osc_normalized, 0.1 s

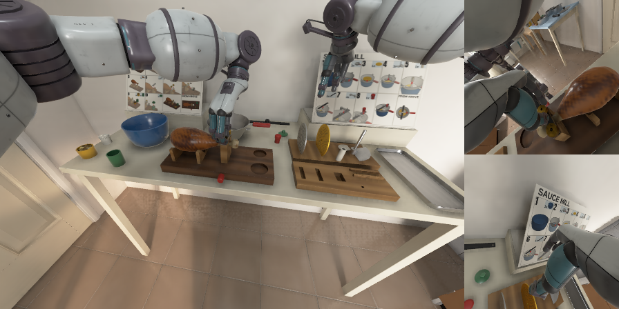R 888 -369 242, -1 -1 -100, 64 -77 0, 59, tips 21 4 153, 21 112 155, 9 54 93. L 709 26 142, 0 -1 -100, 94 -35 0, 19, tips 22 -38 153, 33 -77 154, 9 -78 154. Base. Head 0 36. Camera 265 -1 393, 80 0 -59, 0 -100 0

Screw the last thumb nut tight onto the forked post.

[0.000, 0.000, 0.000, 0.000, 0.000, 0.000, 0.02, 0.000, 0.000, 0.000, 0.000, 0.000, 0.000, 0.000, 0.000, 0.000, 0.000, 0.000, 0.000, 0.000, 0.000, 0.000, 0.67, 0.000, 0.000, 0.000, 0.001, -0.007, 0.000, 0.000, -0.006, -0.001, 0.000, 0.000, 0.000, 0.000, 0.000]
